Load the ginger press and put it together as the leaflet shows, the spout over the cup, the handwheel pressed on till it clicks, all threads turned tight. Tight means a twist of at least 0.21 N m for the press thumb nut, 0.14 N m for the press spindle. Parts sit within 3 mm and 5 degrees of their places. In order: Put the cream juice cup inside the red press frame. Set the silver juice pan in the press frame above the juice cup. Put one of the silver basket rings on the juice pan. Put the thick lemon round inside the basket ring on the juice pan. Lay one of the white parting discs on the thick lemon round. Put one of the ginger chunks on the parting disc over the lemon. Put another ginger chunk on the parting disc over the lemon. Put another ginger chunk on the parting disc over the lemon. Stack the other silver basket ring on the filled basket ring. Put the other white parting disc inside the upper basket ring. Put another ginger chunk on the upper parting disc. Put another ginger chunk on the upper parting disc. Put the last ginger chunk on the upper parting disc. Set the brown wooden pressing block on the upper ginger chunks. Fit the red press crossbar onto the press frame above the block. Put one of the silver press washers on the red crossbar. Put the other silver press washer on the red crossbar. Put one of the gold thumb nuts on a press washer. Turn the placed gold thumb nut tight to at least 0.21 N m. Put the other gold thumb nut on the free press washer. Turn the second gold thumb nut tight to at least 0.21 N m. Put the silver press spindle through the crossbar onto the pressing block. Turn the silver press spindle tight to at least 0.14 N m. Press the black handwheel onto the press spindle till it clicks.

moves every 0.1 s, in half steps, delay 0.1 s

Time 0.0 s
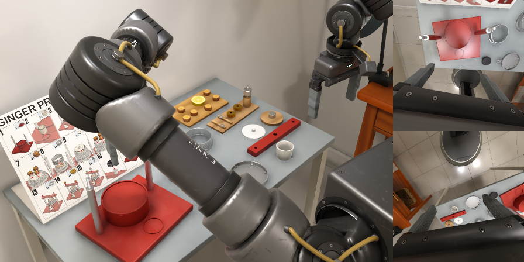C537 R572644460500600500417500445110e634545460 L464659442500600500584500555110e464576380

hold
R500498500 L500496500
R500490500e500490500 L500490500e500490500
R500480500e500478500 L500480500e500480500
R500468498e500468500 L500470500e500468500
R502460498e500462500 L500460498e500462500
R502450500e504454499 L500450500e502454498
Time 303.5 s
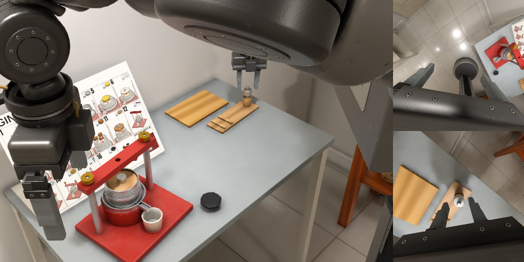C537 R539706579500600500600500505046e568579577 L457598349500600500502500600110e508517314

R500518500
hold
R500500500
R500500500502500500473
hold
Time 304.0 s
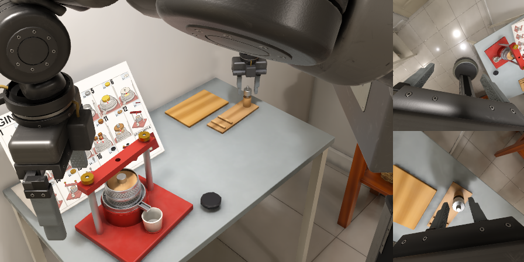C537 R539710579499600500600501505046e565583577 L458598349500600500502500600110e508517314

R500500500500500500500
hold
hold
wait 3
R500478500
R500456500
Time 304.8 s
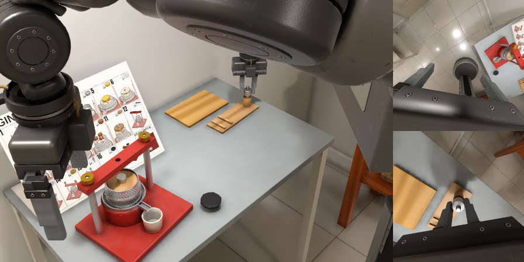C537 R539710579499600500600501505027e565583577 L458598349500600500502500600110e508517314

R500426500500500498500
R497408495
R482400477500496500500
R461408457500492500500
R438430437500482500500
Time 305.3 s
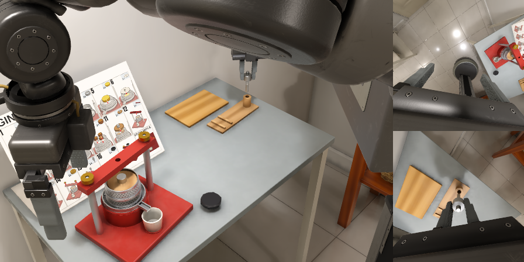C537 R537692578500600500600500505027e576574578 L458598349500600500502500600110e508517314

R423450426498474498500
R416464419498470498500
R415472417500470500500
R417474415500468500500
R417474415500468500500e406508482
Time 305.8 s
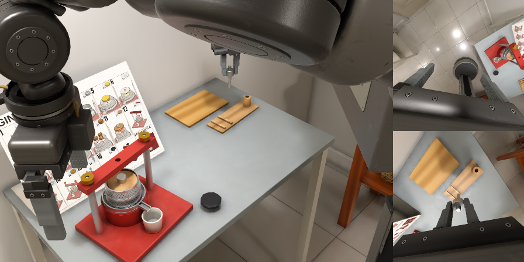C537 R520680561500600500597500525027e567575578 L457598349500600500502500600110e508517314

R417472415500468500500e399504475
R417472415500470500500e401500471
R417474413500468500500
R417474415500468500500
R417474417500468500500
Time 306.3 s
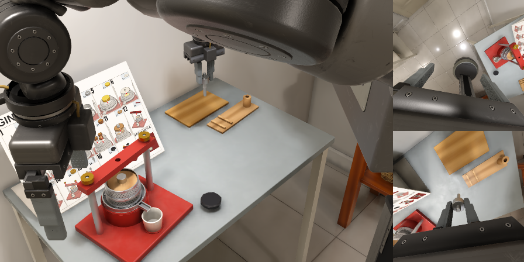C537 R499673540500600500586500550027e543576571 L458598349500600500502500600110e508517314

R417474417500470500500
R417474415500470500500
R417474415500468500500e408482434
R417472413500468500500e409468426
R419472415500468502500e412468422
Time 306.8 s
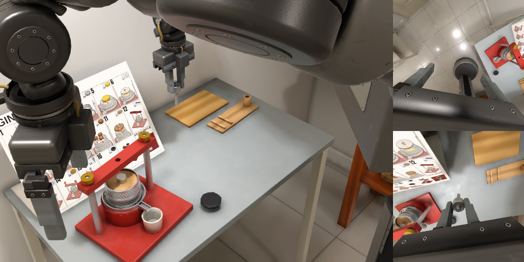C537 R479667520500600500570500571027e519575558 L458598349500600500502500600110e508517314

R421474414500470502500e422478420
R427476406500468502500e426474412
R436476400500468500500e429468405
R442476397500468500500e436468400
R454478391500468500500
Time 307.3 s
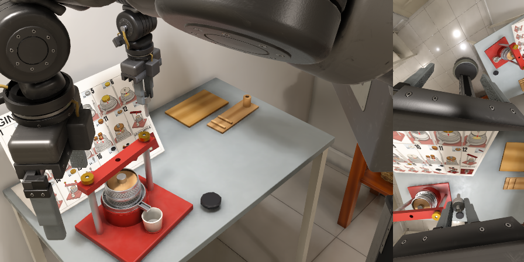C537 R460661497500600500548500588027e500568537 L457598349500600500502500600110e508517314

R460480388500468502500
R471486384500468502500
R475486386500470500500
R479490395500472500500
R483498410500478500500
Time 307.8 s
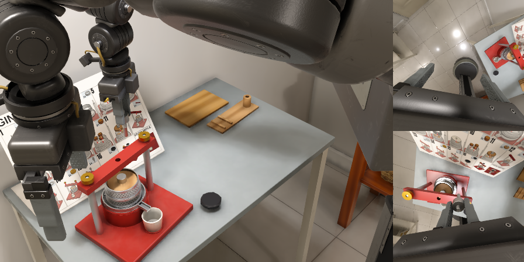C537 R451657470500600500523500597027e488565512 L457598349500600500502500600110e508516314

R489508435500486502500
R492514462
R496510485
hold
hold
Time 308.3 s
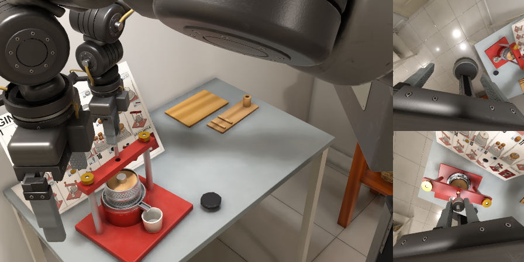C537 R448659455500600500512500599027e485567498 L457599349500600500502500600110e508516314

hold
hold
hold
R500504500500500498500
R502508500
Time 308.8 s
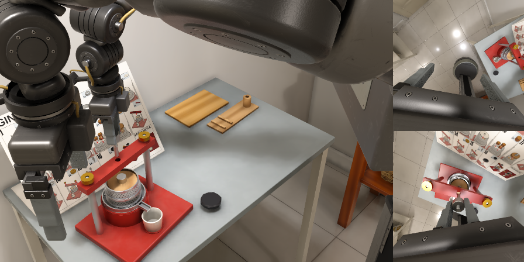C537 R448659455499600500513500599027e485567498 L458598349500600500502500600110e508516314

R502510500
R502510500
R500510500
R500512500
R500510500
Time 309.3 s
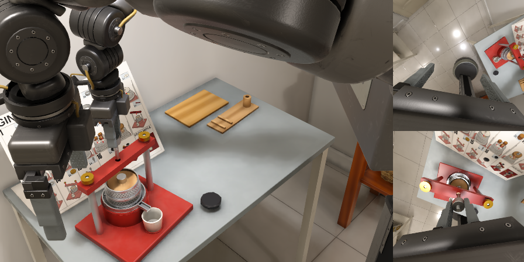C537 R448661456500600500513500599027e484568498 L457598349500600500502500600110e508516314

R500510500
R500510500
R502510500
R502510502
R502510502
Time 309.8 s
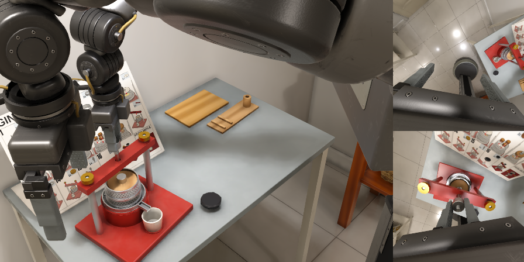C537 R448664455500600500513500599027e484570497 L457598349500600500502500600110e508516314

R500512500
R500510500
R500510500
R500510500
R500510500
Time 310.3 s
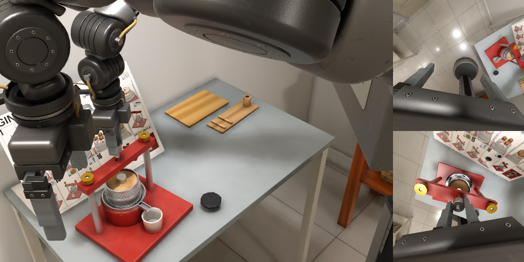C537 R448667456500600500513500599027e484572497 L457598349500600500502500600110e508516314

R500510500
R502510500
R502510500
hold
hold
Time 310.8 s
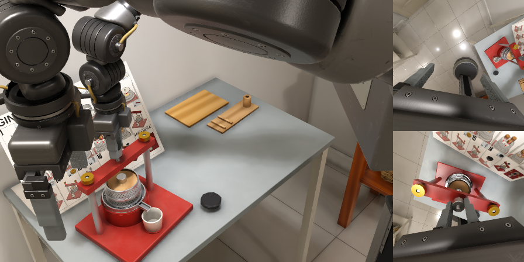C537 R448670455500600500513500599027e484574496 L458598349500600500502500600110e508516314

hold
hold
R500502500500546500500
R500502500500592500490
R500502500500620500500e500514502
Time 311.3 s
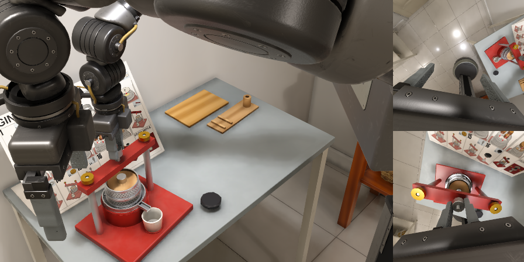C537 R448670455500600500530500595027e485575496 L458598349500600500502500600110e508516314

R500502500500624500500e502504502
R500502500500624500500e500498500
R500502500500624500500e500504500
R500502500500624500500e500504500
R500502500500624500500e500504500
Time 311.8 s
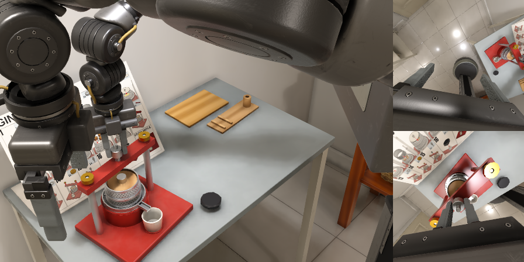C537 R448670455500600500598500522027e485577497 L458598349500600500502500600110e508517314

R500502500500622500500e500504500
R500502500500624500500e500502500
R500502500500624500500e502500500
R502502500500624500500e500500500
R502502500500624500500e500500500
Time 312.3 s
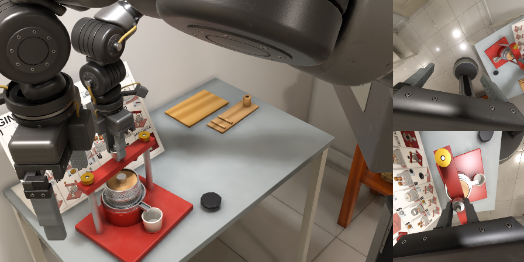C537 R448670455500600500568500427027e485577497 L458598349500600500502500600110e508517314

R502502500500624500500e502504502
R502502500500622500500
R502502500500616500513
R502502500500580500500
R502502500500538500500
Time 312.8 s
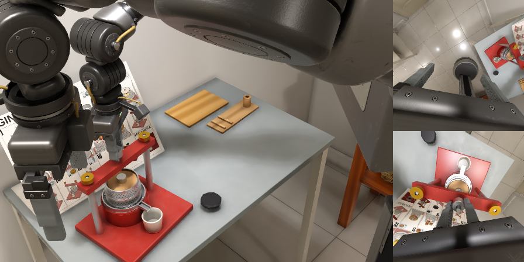C537 R448671456500600500475500403031e485580498 L457598349500600500502500600110e508517314

R500500500
hold
hold
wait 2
R500500500500454500500e498484498
R500500500500408500500
